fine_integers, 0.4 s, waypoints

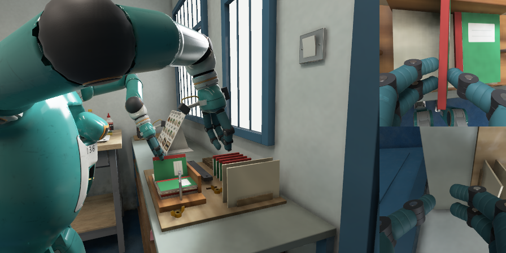R 496 -242 266, 27 0 -96, -6 100 -2, 15, tips 0 -17 145, 12 16 146, -12 16 146. L 373 120 146, 37 -21 -90, -2 -98 22, 7, tips 0 13 145, 12 -12 147, -12 -11 146. Base. Camera 285 -734 392, 24 96 -15, 97 -25 -4
49584,-24248,26617,-895,28680,-179,1506,0,-1655,14543,1152,1572,14611,-1151,1550,14625,37335,11993,14559,28678,366,5561,671,0,1263,14484,1152,-1172,14698,-1151,-1063,14633,0,0,0

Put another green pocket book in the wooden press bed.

49606,-24257,26547,-894,28686,-176,1561,0,-1685,14553,1151,1607,14623,-1152,1586,14637,37274,11925,14610,28668,356,5593,3001,0,2344,14479,1151,-2334,14686,-1151,-2328,14622,1,-4,-1
